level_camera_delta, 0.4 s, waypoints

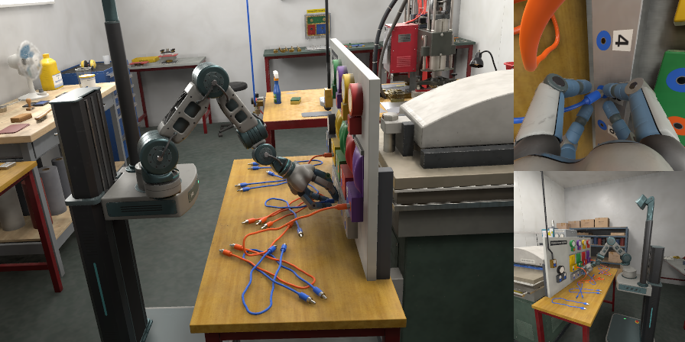R 192 647 1395, 79 62 -3, 40 -56 -73, 32, tips 0 -30 157, 21 0 157, 0 22 157, -29 0 156. Base. Camera 1522, -3 36 93, 100 7 0

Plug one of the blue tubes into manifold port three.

R498500500500500501502t500504500i507500500m500505500r503500500 B500500500
